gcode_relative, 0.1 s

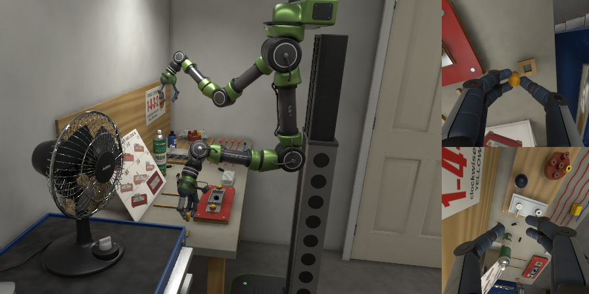R 663 -450 351, 0 1 -100, -92 -38 0, 34, tips 0 -26 145, 12 25 147, -12 25 146. L 379 346 70, 0 1 -100, 36 93 1, 10, tips 0 14 145, 12 -14 147, -12 -10 146. Base. Camera 139 1495 700, 10 -95 -30, -99 -12 4

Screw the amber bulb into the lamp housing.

T1 G91 G1 X-0.3 Y-0.3 Z0.0 A0.0 B0.0 C0.0 S34.6
T2 G91 G1 X-8.6 Y-25.1 Z3.4 A0.1 B0.0 C-4.1 S0.0
T2 M100 (thumb) 0.0 -1.0 -1.0
T2 M100 (middle) 0.0 1.7 -0.4
